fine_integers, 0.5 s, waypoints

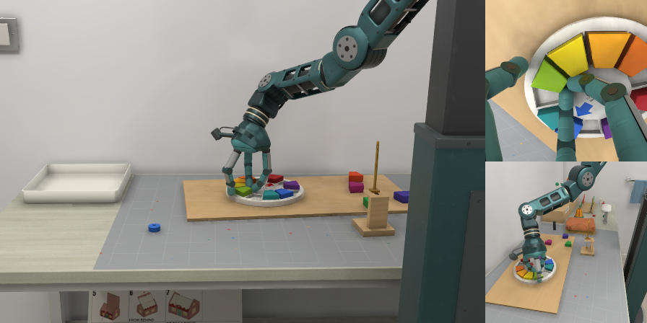R 373 362 41, 0 0 -100, 58 -82 0, 35, tips 0 -56 153, 9 5 153, -10 6 153. Base. Camera -1004 432 497, 96 -4 -28, -3 -100 1
37279,36152,4149,29918,9546,3,3520,0,-5594,15326,897,518,15262,-987,570,15299,0,0,0

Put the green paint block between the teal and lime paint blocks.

37245,35152,6649,29881,9673,1,3590,0,-5584,15330,1118,672,15298,-1094,658,15284,-33,0,-7
